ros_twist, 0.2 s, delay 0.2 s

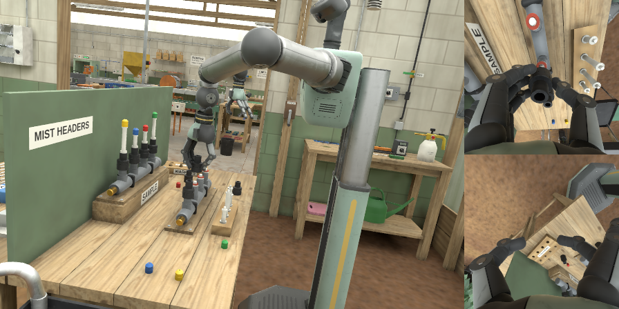R 436 -400 283, 0 0 -100, -78 62 0, 47, tips 0 -33 129, 23 103 129, 0 31 130, -23 103 129. L 468 283 177, 5 -1 -100, -96 26 -5, 32, tips 0 24 145, 23 -17 145, 0 -26 148, -23 -17 146. Base. Camera 238 1387 483, 10 -97 -22, -98 -13 12

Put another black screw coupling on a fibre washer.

right_twist: {linear: {x: 0.002, y: 0.000, z: -0.001}, angular: {x: 0.00, y: 0.00, z: 0.00}}
right_gripper: {position: 0.047}
right_thumb: {thumb_x: 0.000, thumb_y: 0.000, thumb_z: 0.000}
right_index: {index_x: 0.000, index_y: 0.000, index_z: 0.000}
right_middle: {middle_x: 0.000, middle_y: 0.000, middle_z: 0.000}
right_ring: {ring_x: 0.000, ring_y: 0.000, ring_z: 0.000}
left_twist: {linear: {x: 0.004, y: -0.001, z: -0.081}, angular: {x: 0.04, y: 0.06, z: 0.00}}
left_gripper: {position: 0.017}
left_thumb: {thumb_x: 0.000, thumb_y: 0.006, thumb_z: 0.001}
left_index: {index_x: 0.000, index_y: 0.000, index_z: 0.000}
left_middle: {middle_x: 0.000, middle_y: -0.006, middle_z: 0.000}
left_ring: {ring_x: 0.000, ring_y: 0.000, ring_z: 0.000}
cmd_vel: {linear: {x: 0.000, y: 0.000}, angular: {z: 0.00}}
